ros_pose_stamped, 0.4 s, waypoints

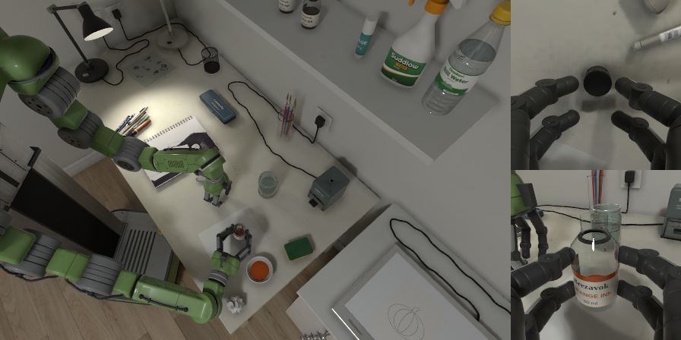R 612 -27 89, 25 96 -15, 97 -26 -1, 34, tips 18 -25 145, 18 25 146, -18 25 146, -18 -25 146. L 511 133 24, 0 0 -100, 39 92 0, 32, tips 18 25 146, 18 -24 146, -18 -24 146, -18 24 146. Camera 707 -339 1081, -6 49 -87, 99 10 -1
right_pose: {position: {x: 0.6117, y: -0.0266, z: 0.0888}, orientation: {x: -0.603, y: -0.458, z: -0.515, w: 0.402}}
right_gripper: {position: 0.0343}
right_thumb: {thumb_x: 0.0184, thumb_y: -0.0253, thumb_z: 0.1455}
right_index: {index_x: 0.0184, index_y: 0.0250, index_z: 0.1455}
right_middle: {middle_x: -0.0184, middle_y: 0.0251, middle_z: 0.1455}
right_ring: {ring_x: -0.0184, ring_y: -0.0253, ring_z: 0.1457}
left_pose: {position: {x: 0.5109, y: 0.1334, z: 0.0241}, orientation: {x: 0.199, y: 0.980, z: -0.002, w: 0.001}}
left_gripper: {position: 0.0322}
left_thumb: {thumb_x: 0.0184, thumb_y: 0.0246, thumb_z: 0.1461}
left_index: {index_x: 0.0184, index_y: -0.0236, index_z: 0.1462}
left_middle: {middle_x: -0.0184, middle_y: -0.0236, middle_z: 0.1462}
left_ring: {ring_x: -0.0184, ring_y: 0.0236, ring_z: 0.1462}

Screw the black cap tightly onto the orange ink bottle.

right_pose: {position: {x: 0.5847, y: 0.0470, z: 0.0846}, orientation: {x: -0.580, y: -0.484, z: -0.500, w: 0.422}}
right_gripper: {position: 0.0197}
right_thumb: {thumb_x: 0.0184, thumb_y: 0.0087, thumb_z: 0.1295}
right_index: {index_x: 0.0184, index_y: -0.0220, index_z: 0.1185}
right_middle: {middle_x: -0.0184, middle_y: -0.0218, middle_z: 0.1185}
right_ring: {ring_x: -0.0184, ring_y: 0.0217, ring_z: 0.1186}
left_pose: {position: {x: 0.5111, y: 0.1342, z: 0.0150}, orientation: {x: 0.199, y: 0.980, z: -0.001, w: 0.002}}
left_gripper: {position: 0.0151}
left_thumb: {thumb_x: 0.0184, thumb_y: 0.0149, thumb_z: 0.1433}
left_index: {index_x: 0.0184, index_y: -0.0091, index_z: 0.1417}
left_middle: {middle_x: -0.0184, middle_y: -0.0091, middle_z: 0.1417}
left_ring: {ring_x: -0.0184, ring_y: 0.0091, ring_z: 0.1417}
